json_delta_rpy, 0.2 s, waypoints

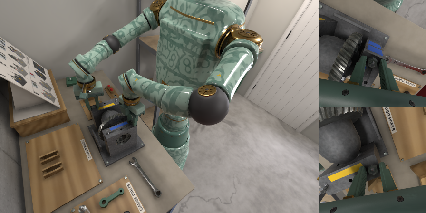R 500 -84 982, -1 0 -100, 98 -19 -1, 27. L 385 86 984, 0 -1 -100, -22 98 -1, 27. Base. Camera 588 489 1501, -48 -55 -68, -81 57 11

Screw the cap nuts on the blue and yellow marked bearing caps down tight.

{"right": {"position": {"x": -0.7, "y": -0.8, "z": -0.2}, "rotation": {"roll": 0.4, "pitch": -0.2, "yaw": 3.6}}, "left": {"position": {"x": 0.5, "y": -0.3, "z": -0.3}, "rotation": {"roll": 0.0, "pitch": 0.0, "yaw": 3.6}}}
